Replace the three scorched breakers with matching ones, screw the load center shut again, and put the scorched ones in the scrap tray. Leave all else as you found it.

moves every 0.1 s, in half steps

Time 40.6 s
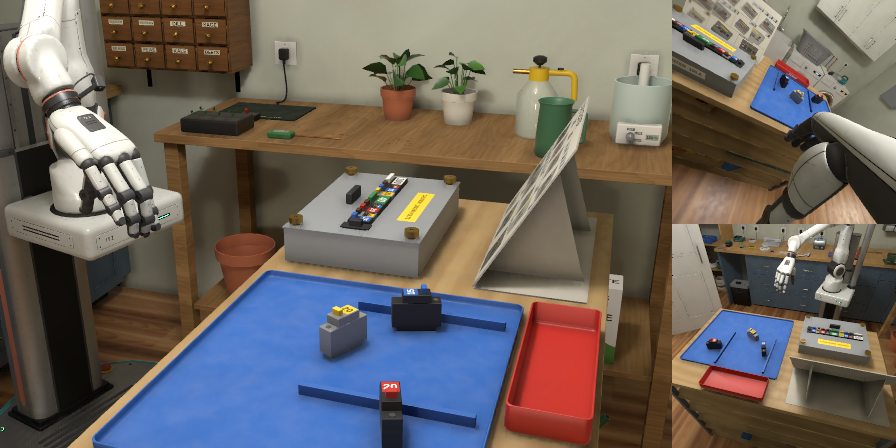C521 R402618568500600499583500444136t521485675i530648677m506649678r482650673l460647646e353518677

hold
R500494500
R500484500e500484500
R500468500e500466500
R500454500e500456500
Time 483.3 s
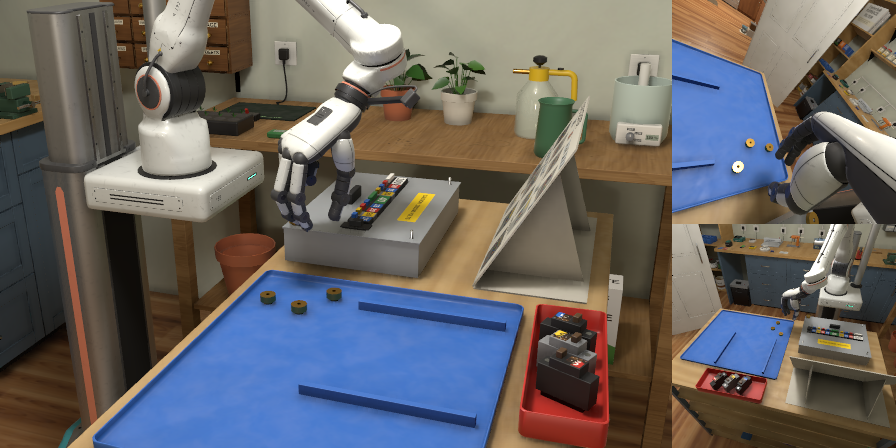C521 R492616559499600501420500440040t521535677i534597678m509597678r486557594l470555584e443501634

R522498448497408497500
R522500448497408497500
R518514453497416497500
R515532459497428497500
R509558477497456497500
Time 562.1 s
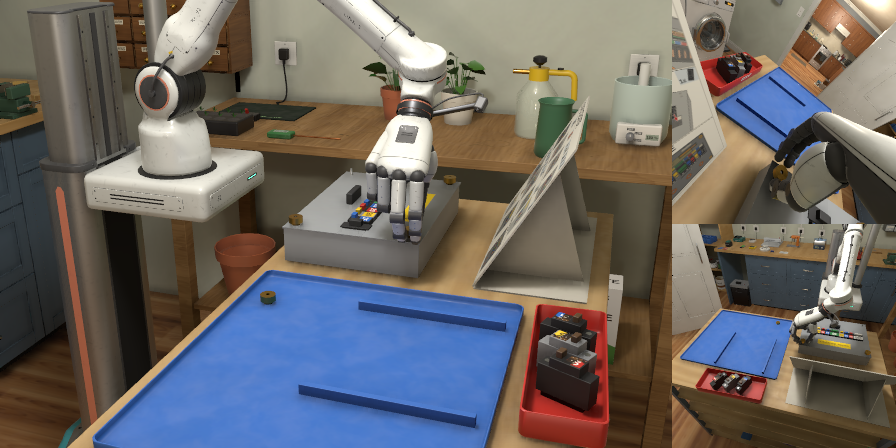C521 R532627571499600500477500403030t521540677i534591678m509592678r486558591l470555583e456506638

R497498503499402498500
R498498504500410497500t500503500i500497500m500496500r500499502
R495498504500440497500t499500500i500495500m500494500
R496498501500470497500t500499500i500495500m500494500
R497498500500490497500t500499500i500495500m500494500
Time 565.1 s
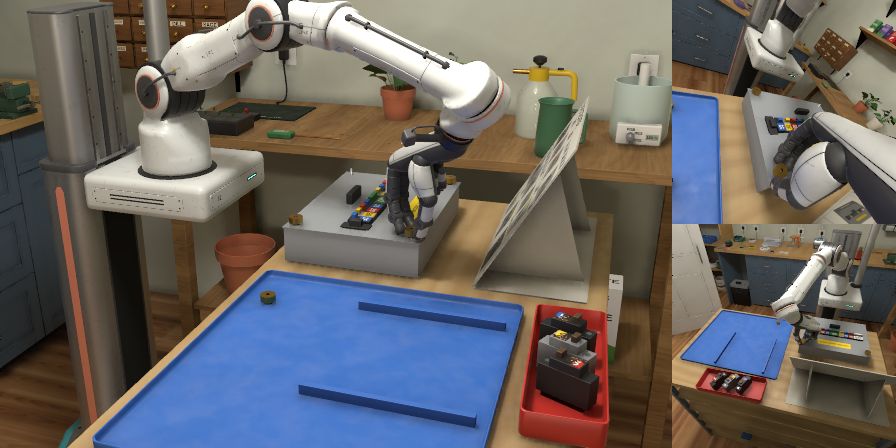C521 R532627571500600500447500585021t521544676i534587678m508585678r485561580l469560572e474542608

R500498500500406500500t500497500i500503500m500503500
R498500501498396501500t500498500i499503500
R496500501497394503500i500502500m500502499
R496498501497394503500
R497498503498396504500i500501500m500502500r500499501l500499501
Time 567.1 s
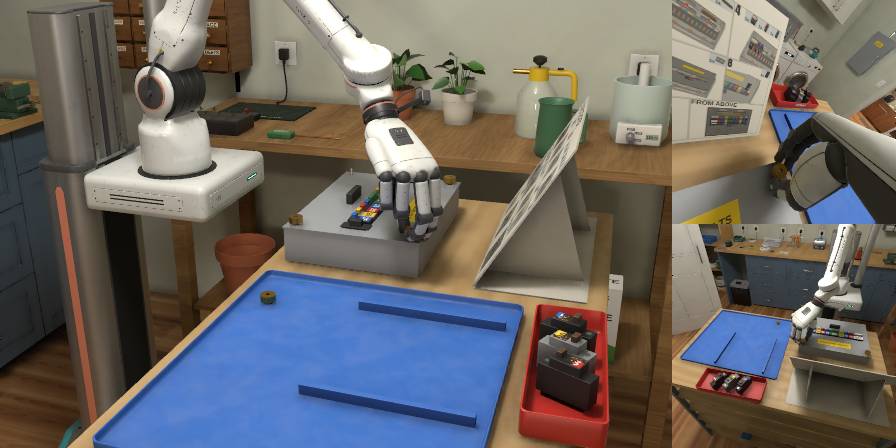C521 R532627571500600500543500410022t521543676i533588677m509585677r486557593l470555584e442499639

Rt501512497i499495499r500500496
R500498500499502498500t501512497i499496499m500496498r500500496l501501496
R499498498500532500500t501512497i500495499m499495499r500500496l501501497
R499498498500572500500r500501496l501501497
R502498499498594501500r500501496l500501497
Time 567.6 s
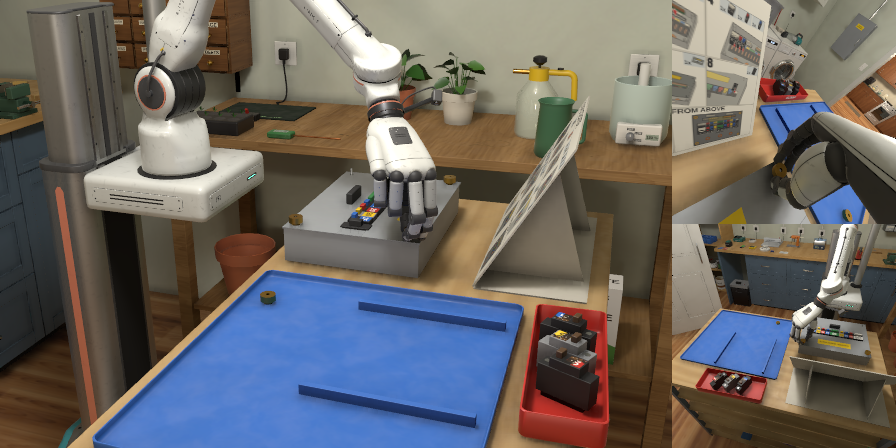C521 R532627571500600500518500402018t521545676i534585678m508583677r486557587l470557578e446501639

R502498499498598501500r500501496l500501497
R500498497498598501500i499497499r500501496l500501497
R500498497498600501500
R500498497500602503500m500497498r500501497l500501497
R500498497501606502500
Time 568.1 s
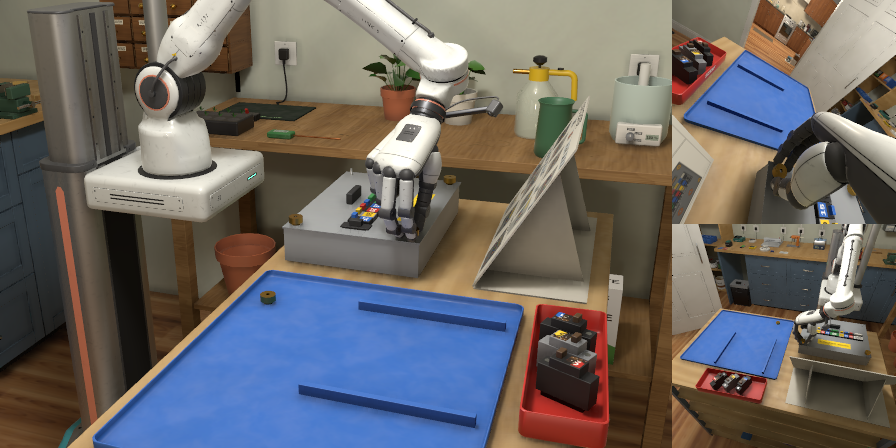C521 R532627572501600499439500421018t520544677i533584677m508583678r486558582l470558574e466515634

R500498497501606502500t504513497r499502498
R497498497501608502500
R497498497502608499500
R497498497502608499500
R497498497502606499500
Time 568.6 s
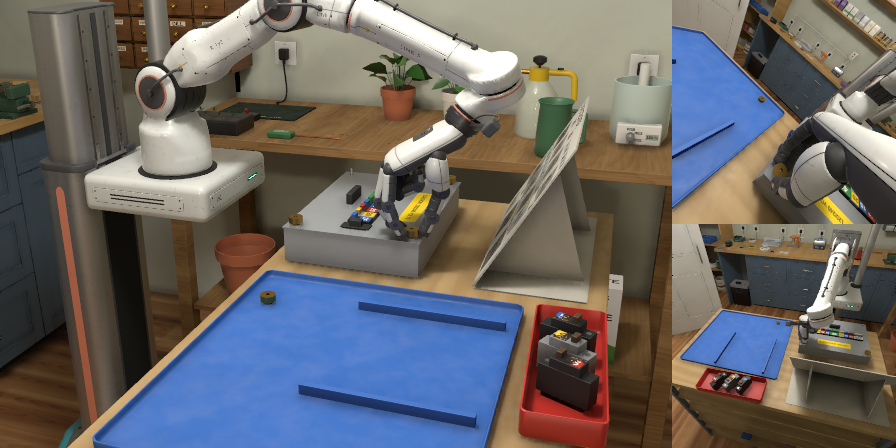C521 R532627572500600499402500519018t520545676i533585678m508585677r486560580l469559572e478537620

R497498497502604499500
R497498497502600499500
R496498498500594497500
R496496498502580496500t502508498m500496499
R497496500502548496500t501502500i500499500m500499500
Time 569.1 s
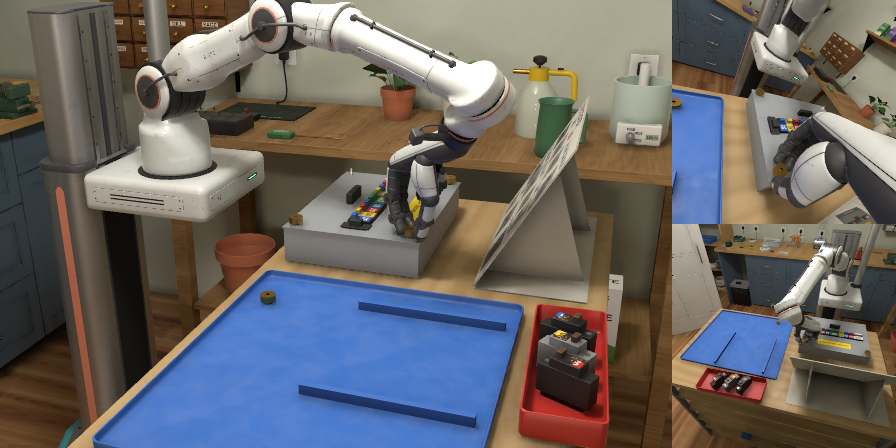C521 R532627571499600499448500585018t520546676i533586678m508585677r486560580l469559572e474542608

R497498500502508496500t500499500i500501500m500501500
R497498500500462497500t500499500i500502500m500501500
R497498500502428499500t500498500i500502500m500502500
R500498503500408500500t500498500i500502500m500502500
R498500501498400501500t500496500i500503500m500504500
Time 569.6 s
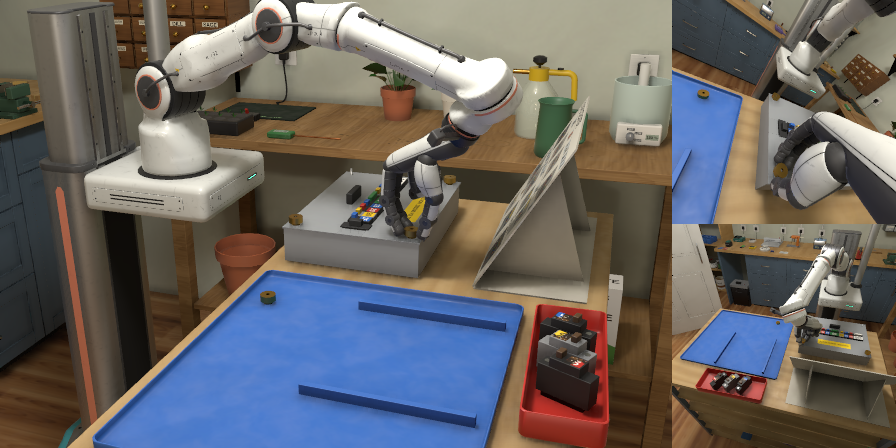C521 R532627571501600500430501571023t520544677i534588678m508587678r486560580l469559572e477542611

R498500501498396501500
R497498503500394503500m500503499
R498496504498394504500t501500500i500501500r501498503l499499502
R497498503497396503500m500501500r501498506l499499504
R498498501498396501500i500501500r501499505l500498504
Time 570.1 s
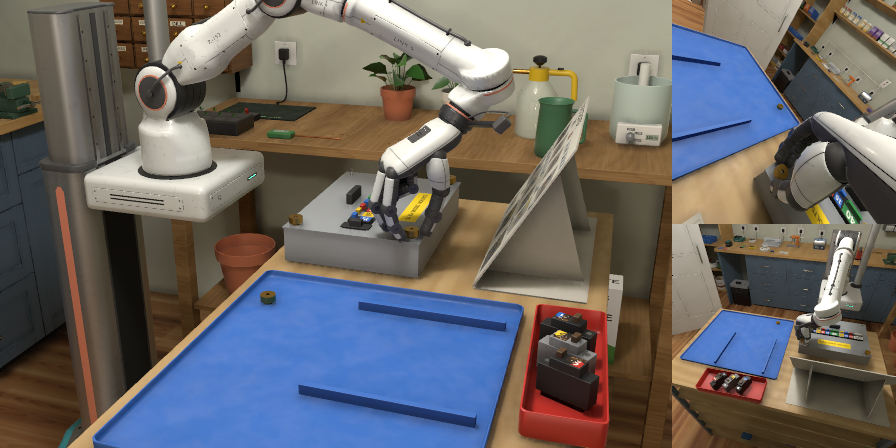C521 R532628571500600501404501471029t520541677i533591678m508592677r486558583l468558574e474526627

R498496501498396501500r500499509l501498507
R498496504497396500500r499499507l502498506
R498498504499400498500l501499505
R497498503499400498500
R497498503499400498500l501500501
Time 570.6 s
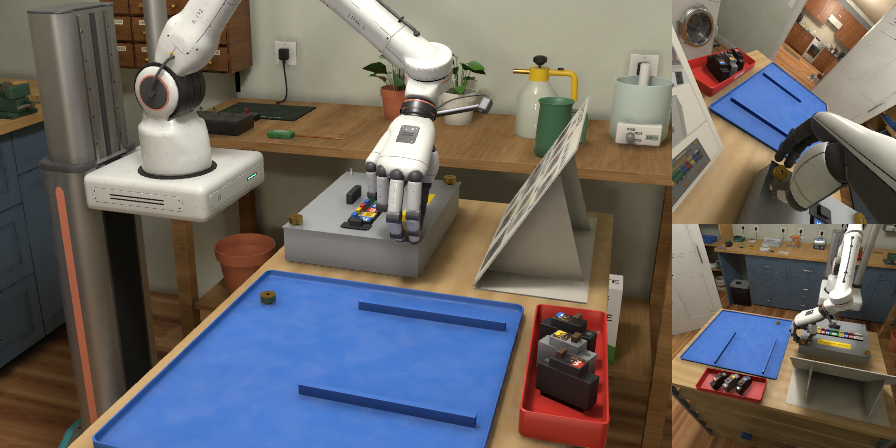C521 R532627571499600501470500405030t521541677i533592678m508592678r486557592l469556582e457507638

R495500504499402498500
R497500503499404498500t500501500m501500500r500500502l501500503
R497500503500426497500t500505500i500495500m501495500
R494500502500460497500
R496500501500484497500t499499500i500495500m500495500
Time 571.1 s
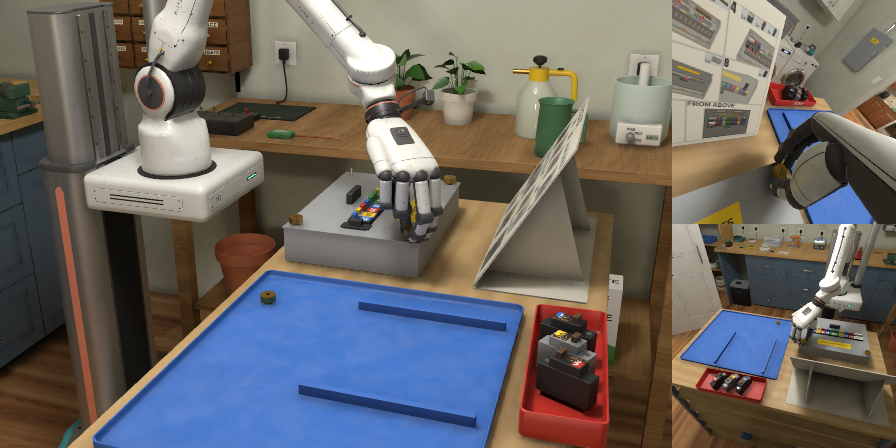C521 R532627571499600500541500409023t523544677i534588678m509588678r486557594l470556585e443499639

Ri500495500m500495500
Rt499504499i500499500m500499500r500500499l500500499
Rt499509498i500498499m500499499r500500497l500500497
Rt500514497i499497498m499498498r500500496l501500496
R499500498500526500500t500513497i499496498m499496498r500500496l501501496
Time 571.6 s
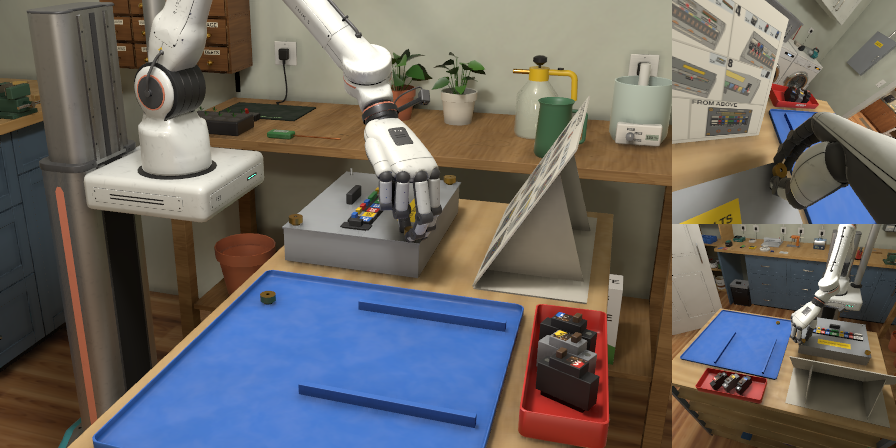C521 R532627572500600500543500410019t522545676i534585678m509586677r486557591l470556582e442499639

R499498498500566500500i499495498r500500496l501501496
R500498497497590500500t501512497r500500496l501501497
R500498497498598501500t502512497i499496499r500501496l500501497
R500498497498598501500r500501496l500501497
R500498497498600501500t504513496r500501496l500501497
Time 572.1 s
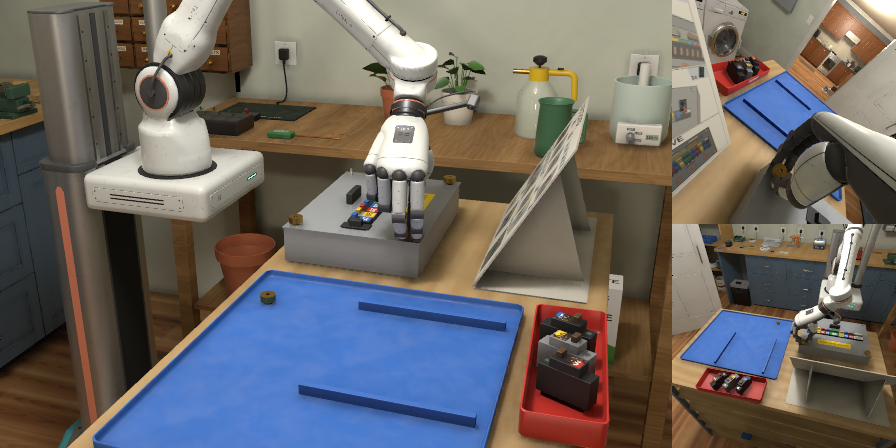C521 R532627572501600500467500406017t520545676i533584677m508584677r486558585l470558577e457507638

R500498497500602503500r500501496l500501497
R500498497501604502500r500501497l500501497
R499498496501608502500t505513497r500501497l500501497
R497498497501608502500
R497498497500606500500t505512497r499502499
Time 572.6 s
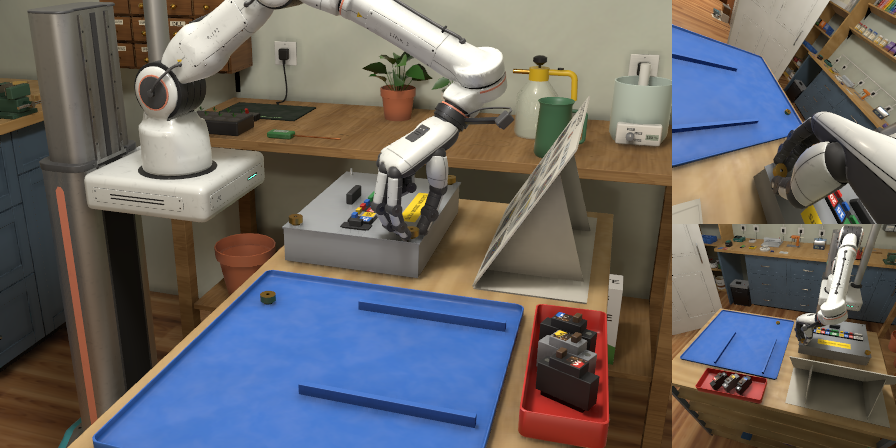C521 R532627572500600499403500475017t520546676i533584677m508584677r486559580l469559572e475527627

R497498497502606499500
R497498497502608499500
R497498497502608499500t504512497i499495499m500496499r500502499
R497498497502606499500
R496498498503598497500
